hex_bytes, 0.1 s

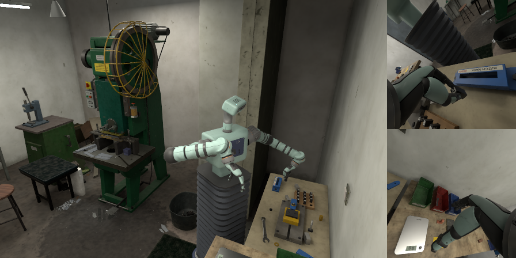R 211 709 1042, 0 100 0, 55 -1 -84, 81, tips 13 -10 103, 18 89 104, 3 90 105. L 768 1123 1752, 1 100 -1, 93 0 36, 4, tips 13 -28 104, 13 -51 105, 5 -38 53. Base. Camera 2083, 0 37 93, 100 0 0

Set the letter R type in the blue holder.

8008008008008008000008008008008008008008008008008EB7C680A7FA7FCA2DFFF800800800800800800800800800800800800
